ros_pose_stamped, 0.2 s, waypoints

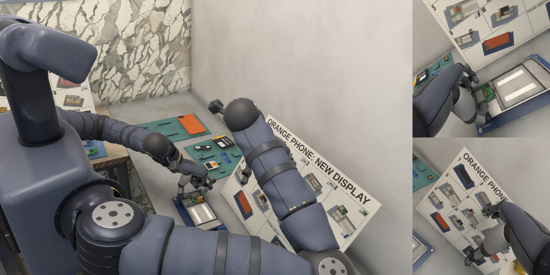R 476 -181 237, 0 0 -100, 100 0 0, 96, tips 15 -12 123, 21 106 124, 4 106 125, -13 107 122, -28 104 102. L 431 20 33, -3 -16 -99, -96 26 -1, 30, tips 16 -16 107, 16 -78 108, 6 -44 74, -10 -40 66, -21 -40 59. Base. Camera -48 -591 749, 54 65 -54, 78 -63 2
right_pose: {position: {x: 0.4759, y: -0.1810, z: 0.2371}, orientation: {x: -0.707, y: -0.707, z: 0.000, w: 0.000}}
right_gripper: {position: 0.0960}
right_thumb: {thumb_x: 0.0149, thumb_y: -0.0120, thumb_z: 0.1231}
right_index: {index_x: 0.0211, index_y: 0.1056, index_z: 0.1242}
right_middle: {middle_x: 0.0039, middle_y: 0.1063, middle_z: 0.1253}
right_ring: {ring_x: -0.0126, ring_y: 0.1067, ring_z: 0.1216}
right_little: {little_x: -0.0282, little_y: 0.1044, little_z: 0.1022}
left_pose: {position: {x: 0.4305, y: 0.0200, z: 0.0335}, orientation: {x: 0.605, y: -0.792, z: 0.052, w: 0.062}}
left_gripper: {position: 0.0299}
left_thumb: {thumb_x: 0.0161, thumb_y: -0.0158, thumb_z: 0.1069}
left_index: {index_x: 0.0160, index_y: -0.0776, index_z: 0.1075}
left_middle: {middle_x: 0.0061, middle_y: -0.0439, middle_z: 0.0740}
left_ring: {ring_x: -0.0097, ring_y: -0.0403, ring_z: 0.0656}
left_little: {little_x: -0.0214, little_y: -0.0396, little_z: 0.0587}
base: {forward: 0.0000, left: 0.0000, turn_left: 0.000}

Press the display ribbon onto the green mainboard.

right_pose: {position: {x: 0.4758, y: -0.1809, z: 0.2372}, orientation: {x: -0.707, y: -0.707, z: 0.000, w: 0.000}}
left_pose: {position: {x: 0.4227, y: 0.0191, z: 0.0480}, orientation: {x: 0.607, y: -0.791, z: 0.050, w: 0.060}}
left_gripper: {position: 0.0302}
left_index: {index_x: 0.0156, index_y: -0.0776, index_z: 0.1073}
left_middle: {middle_x: 0.0061, middle_y: -0.0440, middle_z: 0.0742}
left_ring: {ring_x: -0.0097, ring_y: -0.0403, ring_z: 0.0663}
left_little: {little_x: -0.0214, little_y: -0.0386, little_z: 0.0594}
base: {forward: 0.0001, left: 0.0000, turn_left: 0.000}
